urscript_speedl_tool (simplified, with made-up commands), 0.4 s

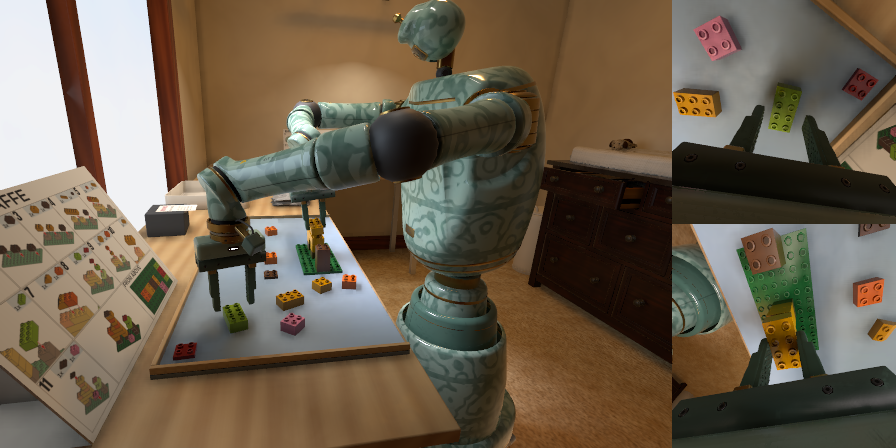R -46 274 883, 10 99 11, -97 12 -21, 30. L -173 322 564, 0 100 0, -88 0 -47, 48. Base. Camera 377, 1 30 96, 100 -3 0

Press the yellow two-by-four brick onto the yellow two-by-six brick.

right: speedl(in_tool([-0.002, 0.003, 0.017, -0.01, 0.02, 0.00]), a=5)
right: rq_move(255)
left: speedl(in_tool([0.000, 0.000, 0.000, 0.00, 0.00, 0.00]), a=5)
left: rq_move(143)
set_base([0.000, 0.000, 0.000])
